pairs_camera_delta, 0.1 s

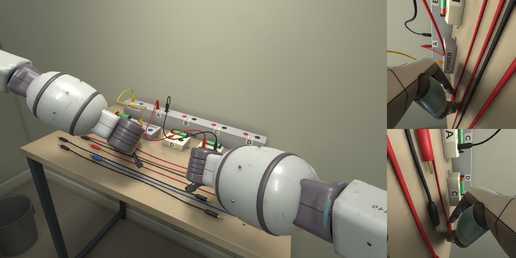R 203 182 689, 72 66 23, 26 -56 79, 8, tips 19 39 152, 23 79 155, 8 54 93. L -294 36 847, -74 27 61, -43 51 -74, 8, tips 18 -38 152, 23 -79 155, 8 -54 93. Base. Camera 483, 11 -87 -48

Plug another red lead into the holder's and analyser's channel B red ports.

R: position x=+0 y=+6 z=+4 rotation rx=+0.0 ry=-0.1 rz=+0.0 grip=+2 thumb thumb_x=+3 thumb_y=-2 thumb_z=+1 index index_x=+0 index_y=+0 index_z=+0 middle middle_x=+0 middle_y=+0 middle_z=+0 | L: position x=-2 y=+6 z=+5 rotation rx=-0.1 ry=+0.0 rz=-0.2 grip=+1 thumb thumb_x=+4 thumb_y=+1 thumb_z=+1 index index_x=+0 index_y=+0 index_z=+0 middle middle_x=+0 middle_y=+0 middle_z=+0 | base forward=+0 left=+0 turn_left=+0.0
